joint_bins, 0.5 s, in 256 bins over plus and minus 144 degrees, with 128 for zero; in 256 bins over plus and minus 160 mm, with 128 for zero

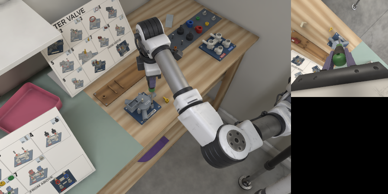R joints -81 106 75 97 69 104 106, 659 237 222, -3 -3 -100, -80 60 1, 31. Torso joints 614. Base. Camera 299 631 931, 38 -39 -84, -71 -70 0

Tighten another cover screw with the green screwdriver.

129 127 126 128 130 131 172 50 128 128 128 128
